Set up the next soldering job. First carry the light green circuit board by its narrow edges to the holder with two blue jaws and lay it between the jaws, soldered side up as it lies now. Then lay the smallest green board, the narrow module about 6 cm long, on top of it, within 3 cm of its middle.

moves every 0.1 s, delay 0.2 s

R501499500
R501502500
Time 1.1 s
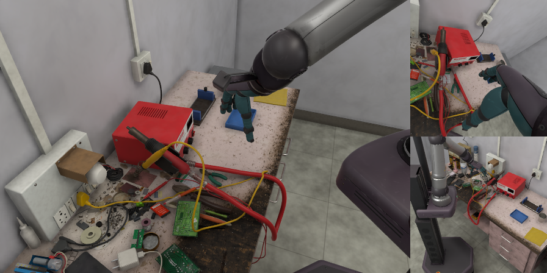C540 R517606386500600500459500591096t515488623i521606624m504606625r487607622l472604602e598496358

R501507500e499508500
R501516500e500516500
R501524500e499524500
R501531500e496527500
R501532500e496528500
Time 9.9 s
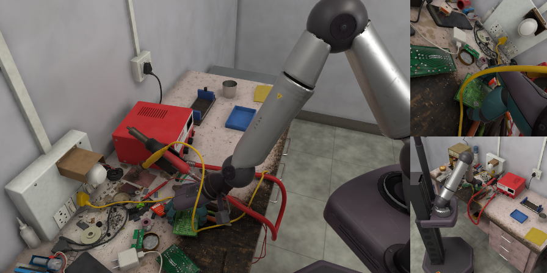C540 R486676369495600507401494509057t515511624i524584625m506581625r490540560l479540554e558549381

R497492505499501501500t500504500i500498500m500499500r499501501
R495484508497501502500t500503500r499500501l500500501
R496476510495501503500i500499500m499500500r500500502l500500502e517489509
R499472510493501504500t500502500e522489519
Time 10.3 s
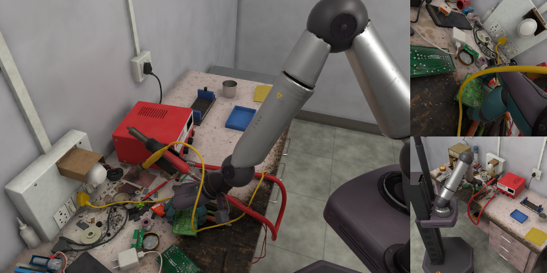C540 R486675369495600507401494509057t515511624i524584625m506581625r490541560l479540554e558549382

R502472509491502505500r500500502l501499502e525492529
R506476505489503505500m501500500e526497537
R510480501488505504500t500503500i499498500e526501539
R516483496488506503500i499497500m501499500e525500532
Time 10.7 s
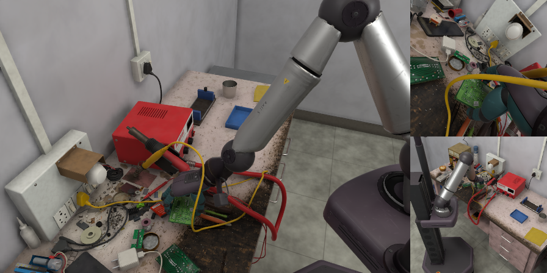C540 R485667372491600500401491511058t515511624i524585625m506581625r490541562l479540556e565545387

R522483492490507503500t500504500l500500499e525496521
R526483489492507502500i500497500r500500499
R528482489494507501500i500498500
R529482490495507500500t500503500
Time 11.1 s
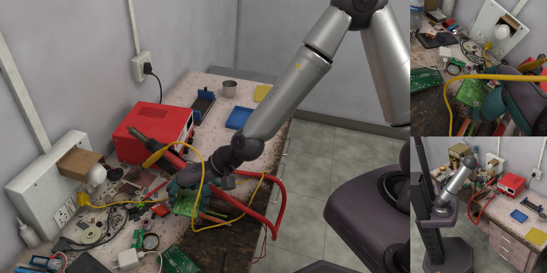C540 R489661371486598487402489518057t515511624i523584625m507581625r490541563l479539557e573545398

R529482493497507499500t500502500i500499500
R529483497500507498500r500500501l500500501
R529484501502507496500
R529485508505507494500i500498500
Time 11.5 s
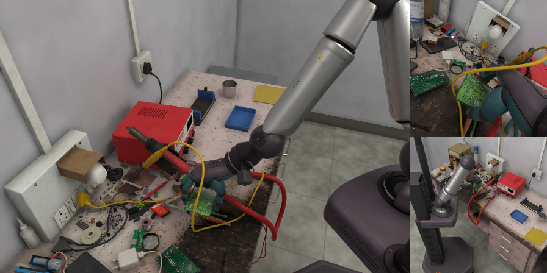C540 R498655368484597483404489527057t515511625i523584625m507581625r490541562l479539556e582539396

R529485517507506492500t501503500
R523486525507506492500
R515489531507504492500e514486457
R508491535506503493500e506492470
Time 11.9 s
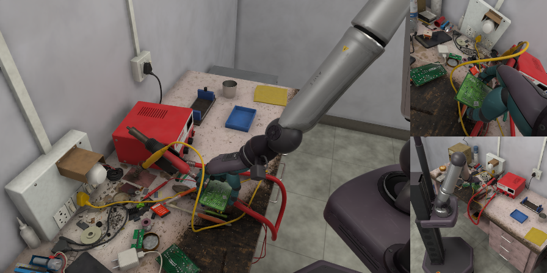C540 R507651370489599488406494534057t515511625i524585625m507581625r490541563l478539557e590531383

R503492537505502494500e503497487
R502493538503502496500
R502495529502501497500
R502498517
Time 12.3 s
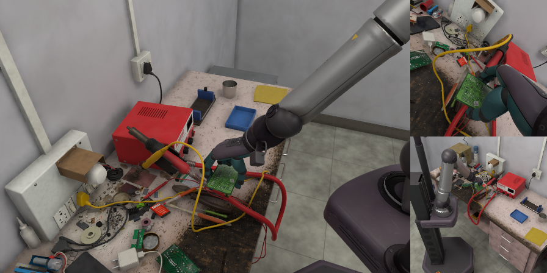C540 R511647381497600495408499538057t515511625i524585625m507581625r490541563l478539557e594527372

R501499506501500499500t500502500
hold
hold
R502497513501501499500
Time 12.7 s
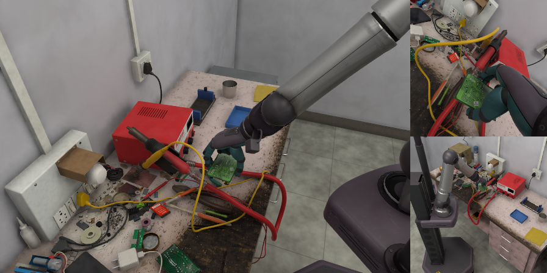C540 R511646389500600497408501539057t515511625i524585625m507581625r490541563l478539557e595527375

R502496526t500503500
R502494541501501498500
R501494549
R501494557
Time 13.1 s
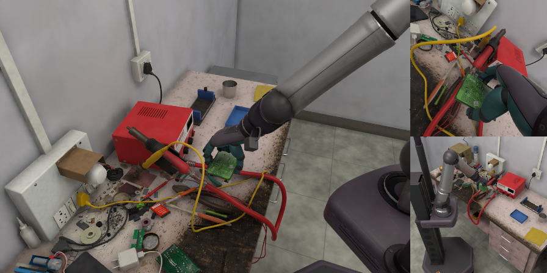C540 R511646392501600498408501540057t515510625i524584625m507581625r490541563l478539557e595527377

R500494563
R500495566
R501496568501499501500
R501498568e522528554
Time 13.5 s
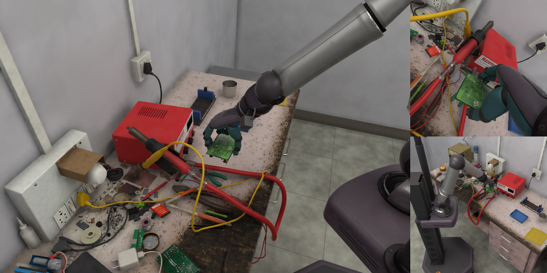C540 R511645410502600498408503540057t515511625i524584625m507581625r490541563l478539557e600531391

R501499568e522532553
R500501568501499502500
R499502568
R497505568501499502500
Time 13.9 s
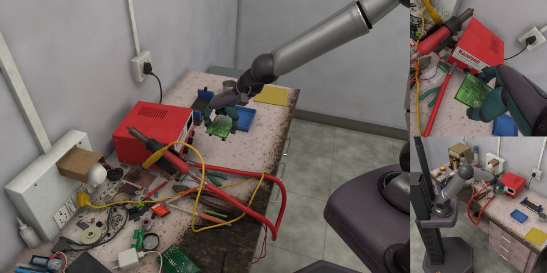C540 R511644433502600499408502539057t515511625i524584625m507581625r490541563l478539557e607540409

R495507568501499501500
R492509567
R490511566501498500500
R487513564e491553534
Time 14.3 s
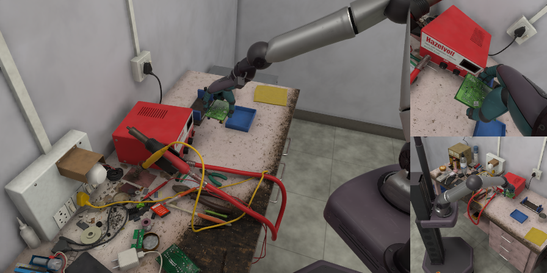C540 R510645456500600499407500538057t515511625i524584625m507581625r490541563l478539557e611553424

R485514563
R485514560
R485513556
R486512549500499501500
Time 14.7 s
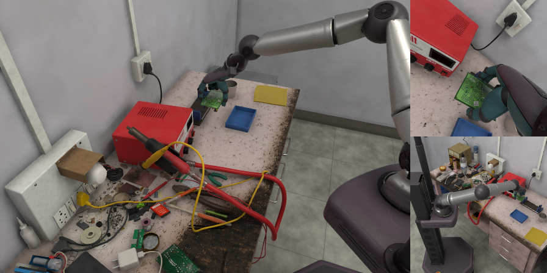C540 R505650477500600500407500536057t515511625i524584625m507581625r490541563l478539557e609570436

R488510543
R491508535
R493506527
R496504517
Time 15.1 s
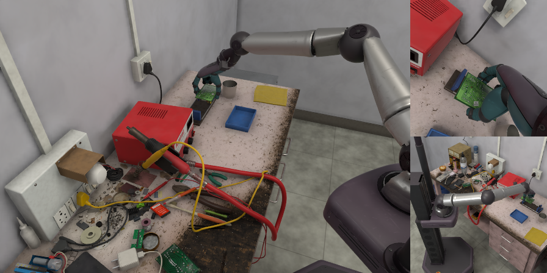C540 R500654495500600499406500535057t515511625i524584625m507581625r490541563l478539557e600585441

hold
R501500502501500500500
hold
hold
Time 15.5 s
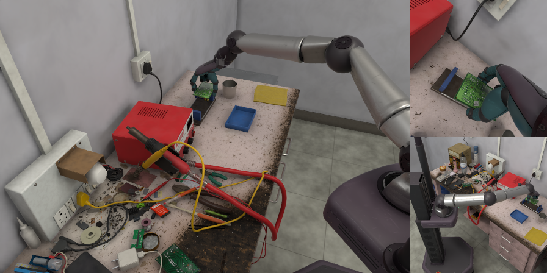C540 R498656502500600499406500535057t515511625i524584625m507581625r490541563l478539557e594591441

hold
R496506501500500499500
R491514502499500498500
R486522503498500497500
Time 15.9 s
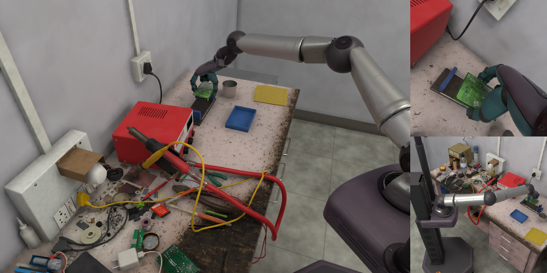C540 R498656502500600500406500535057t515511625i524584625m507581625r490541563l478539557e594591441

R485526503498500496500
R488527502499500496500
R491527501
R495524501500500498500
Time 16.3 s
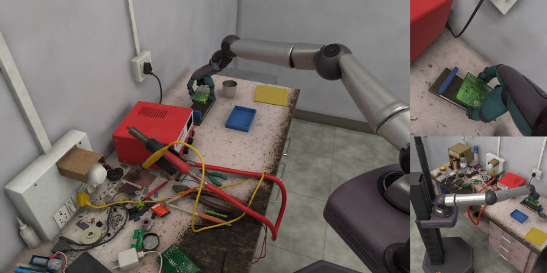C540 R495662504503600498406503535057t515511625i524584625m507581625r490541563l478539557e586597440

R498520500
R499515500
R501512499
hold
